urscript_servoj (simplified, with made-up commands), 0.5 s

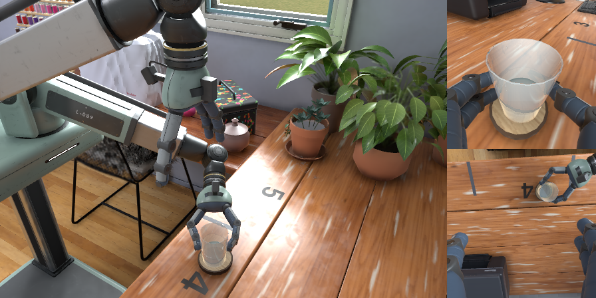R joints -23 113 259 0 -113 -67, 624 75 380, 0 0 -100, 0 100 0, 126, tips 0 -75 146, 12 74 147, -12 74 147. L joints 25 66 104 71 -76 -20, 601 181 54, 47 -79 -38, -86 -51 0, 58, tips 0 39 146, 12 -37 147, -12 -35 147. Torso joints 587. Camera 903 -306 688, -42 73 -54, 87 50 0
right: servoj([-0.4029, 1.9768, 0.259, -0.0007, -1.9770, -1.1677])
right: rq_move(0)
right: set_thumb([0.000, -0.075, 0.146])
right: set_index([0.012, 0.074, 0.147])
right: set_middle([-0.012, 0.074, 0.147])
left: servoj([0.4388, 1.1601, 0.104, 1.2433, -1.3317, -0.3535])
left: rq_move(138)
left: set_thumb([0.000, 0.039, 0.146])
left: set_index([0.012, -0.037, 0.147])
left: set_middle([-0.012, -0.035, 0.147])
set_torso([0.587])

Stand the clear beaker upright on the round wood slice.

left: rq_move(43)
left: set_thumb([0.000, 0.063, 0.146])
left: set_index([0.012, -0.061, 0.147])
left: set_middle([-0.012, -0.060, 0.147])
